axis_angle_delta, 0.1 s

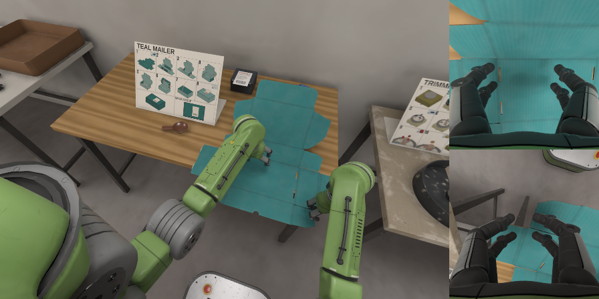R 446 -211 818, 7 -9 -99, -29 95 -11, 28, tips 18 -22 146, 18 22 146, -18 22 145, -18 -22 146. L 586 67 837, 36 -6 -93, -2 -100 6, 99, tips 18 58 147, 18 -57 147, -18 -58 147, -18 59 147. Base. Camera 103 22 1513, 57 19 -80, 31 -95 0

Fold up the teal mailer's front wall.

right position: -1.8 1.8 -0.1; rotation: 0.02 -0.20 -0.98 23.0; gripper: 0.4; thumb: 0.0 0.7 -0.2; index: 0.0 -0.9 -0.3; middle: 0.0 -0.9 -0.3; ring: 0.0 1.0 -0.3
left position: -0.5 -0.9 -2.2; rotation: 0.66 -0.70 0.27 5.2; gripper: 9.9; index: 0.0 0.0 0.0; middle: 0.0 0.0 0.0; ring: 0.0 0.0 0.0
base: 0.0 0.0 0.0
